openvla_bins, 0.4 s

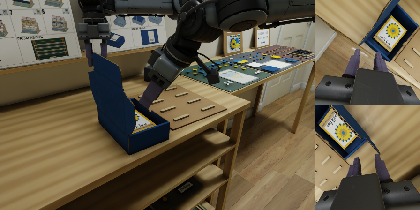R -199 -142 756, 1 96 29, -100 3 -8, 35. L -18 -19 546, -47 65 60, 39 -45 80, 34. Base. Camera 423, 3 -90 -44

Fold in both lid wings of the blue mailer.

113 134 112 129 89 107 94 107 130 120 128 159 159 93 128 128 128
